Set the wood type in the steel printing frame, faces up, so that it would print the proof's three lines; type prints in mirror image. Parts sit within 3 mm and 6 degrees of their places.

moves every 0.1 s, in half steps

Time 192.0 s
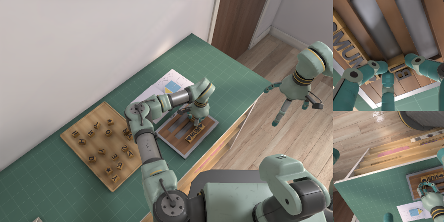C557 R603687378500600500400500501142t500418647i571541647m429541647e665647351 L535756403500600498425501566019t500534646i508495647m493495647e474693368

Lt500505500i503499500m498499500
Lt500508500m497498500
Li504499500
Lt500505500i503499500
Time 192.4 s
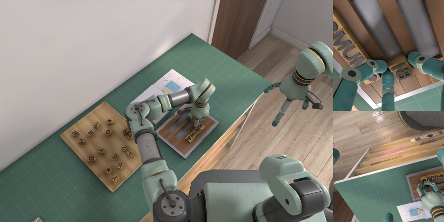C557 R603687378500600500400500501142t500418647i571541647m429541647e665647351 L535756403500600498425501566026t500541646i510494647m491494647e474694368

Lt500499500i501500499m500499500
Lt500497500i499500499m501500500
Lt500496500
Li499500500m501501500
hold
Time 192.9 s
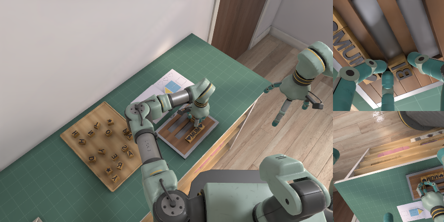C557 R603687378500600500400500501142t500418647i571541647m429541647e665647351 L535756403500600498425501566024t500539646i510494646m492494647e474694368

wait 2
L498488498
L498476498
L498462498m499500500
L498456498
